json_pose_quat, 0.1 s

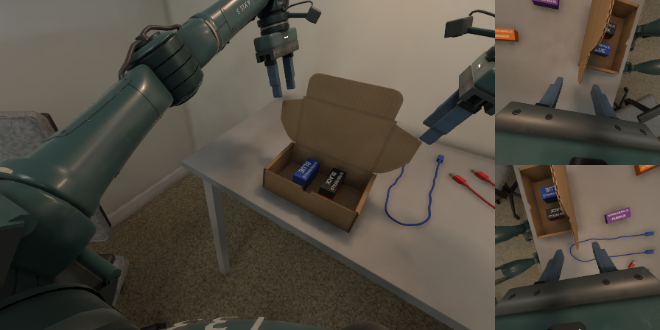R 562 -101 204, 5 30 -95, 99 -15 1, 54. L 621 201 202, -6 -30 -95, -98 18 0, 54. Base. Camera 104 38 414, 67 34 -65, 46 -89 0
{"right": {"position": [0.562, -0.101, 0.204], "rotation": [0.096, -0.748, -0.646, -0.118], "gripper": 0.054}, "left": {"position": [0.621, 0.201, 0.202], "rotation": [0.119, 0.635, -0.757, 0.099], "gripper": 0.054}, "base": [0.000, 0.000, 0.000]}

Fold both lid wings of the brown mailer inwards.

{"right": {"position": [0.563, -0.099, 0.200], "rotation": [0.095, -0.750, -0.643, -0.119]}, "left": {"position": [0.618, 0.199, 0.199], "rotation": [0.119, 0.633, -0.759, 0.098]}}
